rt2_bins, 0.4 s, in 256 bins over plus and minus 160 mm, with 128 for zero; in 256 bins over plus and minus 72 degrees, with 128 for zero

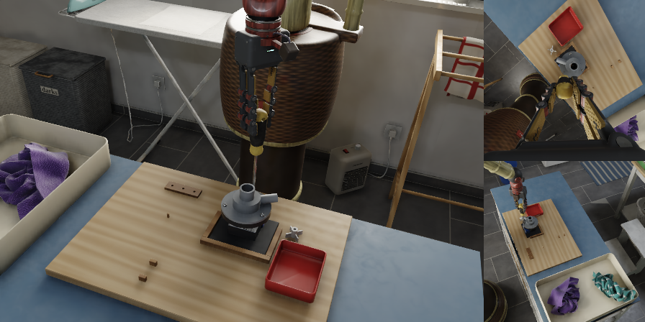R 556 160 286, 5 4 -100, 87 -49 3, 31. Camera 1292 459 759, -74 -33 -59, -44 90 4

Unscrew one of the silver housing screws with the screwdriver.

0 133 128 127 128 128 215 255
